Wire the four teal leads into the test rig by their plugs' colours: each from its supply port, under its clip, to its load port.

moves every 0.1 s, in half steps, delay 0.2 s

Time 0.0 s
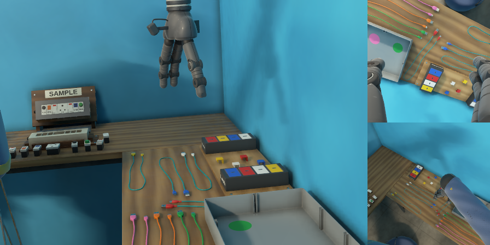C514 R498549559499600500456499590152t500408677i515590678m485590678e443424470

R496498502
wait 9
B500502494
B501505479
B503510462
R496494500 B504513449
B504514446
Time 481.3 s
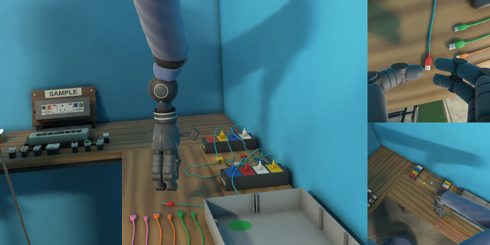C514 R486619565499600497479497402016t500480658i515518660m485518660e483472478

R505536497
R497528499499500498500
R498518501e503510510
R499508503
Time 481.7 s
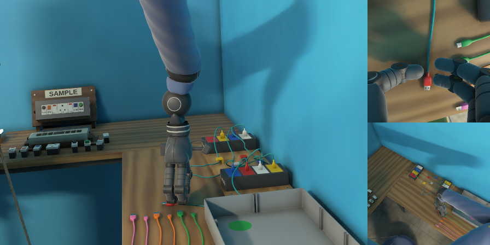C514 R492628564498600494477493403016t500480658i515518660m485518660e485477483

hold
hold
Rt500499502
Rt500498502
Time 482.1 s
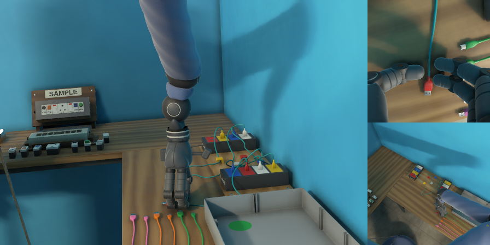C514 R492631564498600493477493403014t500481657i515518660m485518660e486478484

Rt500498503
R497498499t500502502i500496500m500495500
Rt500503502i500495500
Rt500504501i500495500m500495500
Rt500504500i500495500m500495499
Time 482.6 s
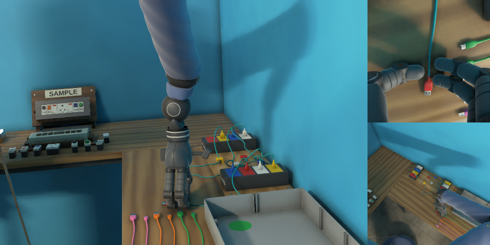C514 R492630564498600494477493403014t500481657i515518660m485518660e486478484

Ri500495500m500495500
Rt500503501i500495500m500495500
Rt500503501i500495500m500495500
Rt500503501i500495500m500495500
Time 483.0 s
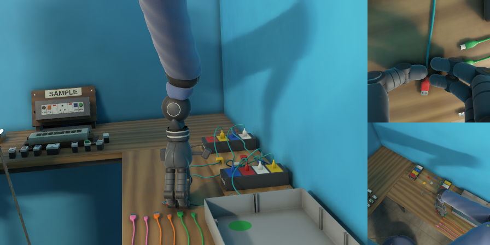C514 R492630564498600494477493403003t500486658i515511660m485511660e486478484

Rt500504501i500495500m500495500
Ri500495500m500500499
Rt500504500m500501499
Rt500501499i500498499m500497499
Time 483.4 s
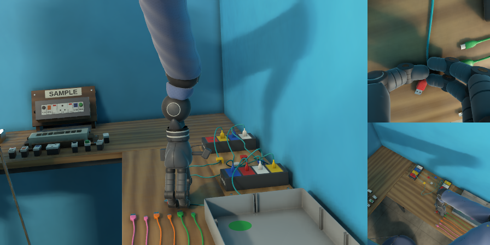C514 R492630564498600493477493403000t500489658i515506661m485506661e486478484

Rt500502498i500497498m500495499
hold
R498494501i500497498
R498488501
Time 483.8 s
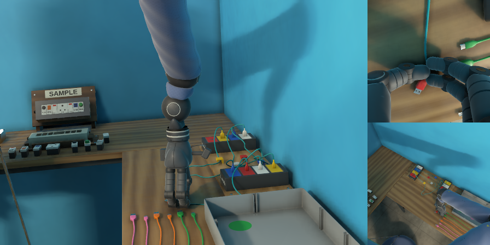C514 R492630564498600493477493403000t500490659i515505661m485506660e486478484

R498480501
R498472501m500497498
R496466502
R496466502t500502499i500498499m500498499
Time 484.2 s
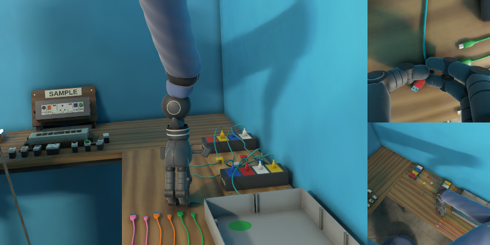C514 R492629564498600493477493403000t500490659i515505660m485505660e485477483

R499476503
hold
hold
hold
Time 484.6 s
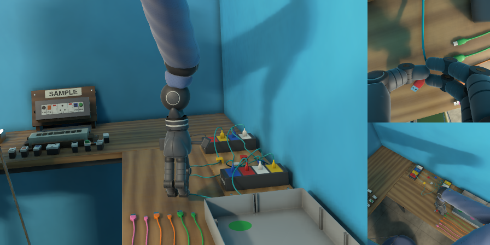C514 R492623564499600493477493403000t500490659i515504660m485505660e485473482

hold
R495478503t500503498i500497498m500497498
R488458504500502500500
R466442508506512504500
